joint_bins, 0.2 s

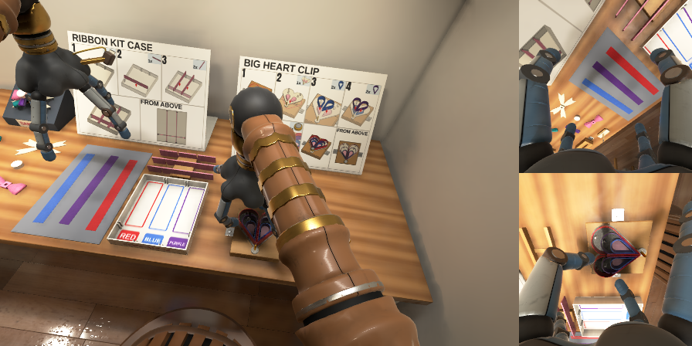R joints -34 -16 7 107 1 -91 -110, 392 -105 62, 2 -1 -100, -74 67 -2, 60, tips 0 -40 178, 145 0 159, 0 40 179, -146 0 157. L joints 0 -5 13 111 1 -106 77, 479 341 159, 0 0 -100, 0 -100 0, 195, tips 0 110 179, 110 0 179, 0 -110 179, -110 0 179. Torso joints 638. Camera 67 -150 569, 67 7 -74, 19 -98 8

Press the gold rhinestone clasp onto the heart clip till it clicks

128 128 128 136 128 120 128 79 128 128 128 128 128 128 128 128 128 128 128 128 128 128 128 128 128 128 128 255 128 128 128 128 128 128 128 128 128 128 128 128 128
